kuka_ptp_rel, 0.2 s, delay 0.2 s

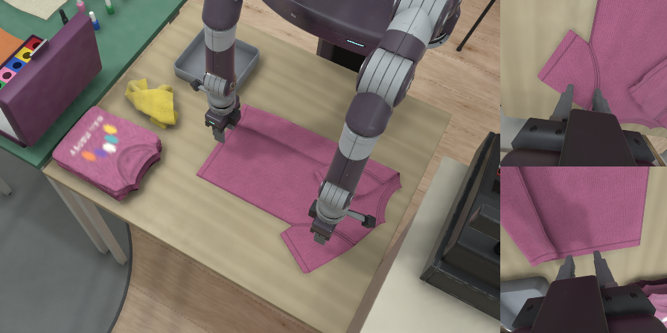R joints -4 37 59 77 0 7 -86, 376 -165 58, -1 0 -100, 100 1 -1, 38. L joints 1 66 18 75 0 21 -90, 495 199 52, -1 0 -100, -100 -2 1, 38. Torso joints 849. Base. Camera 1016 298 1300, -41 -25 -88, -51 86 0

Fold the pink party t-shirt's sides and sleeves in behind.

R: PTP_REL {A1 0.22, A2 1.41, A3 -1.37, A4 -1.80, A5 1.07, A6 1.63, A7 -1.30}
L: PTP_REL {A1 0.03, A2 1.39, A3 -1.05, A4 -2.03, A5 0.00, A6 1.70, A7 -0.03}
